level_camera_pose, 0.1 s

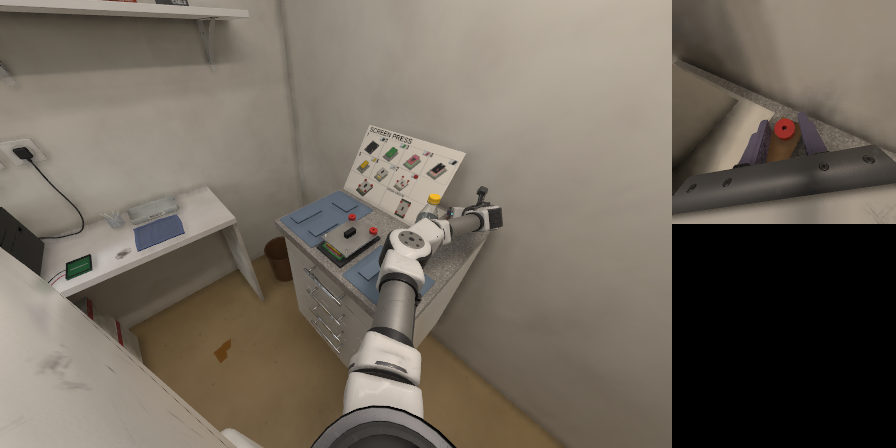R 468 527 698, 11 55 83, 99 0 -13, 39. Base. Camera 557, 0 64 77, 100 0 0
R617632425511555583599500487039 B500500500

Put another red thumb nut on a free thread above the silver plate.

R617632424511555583599500487031
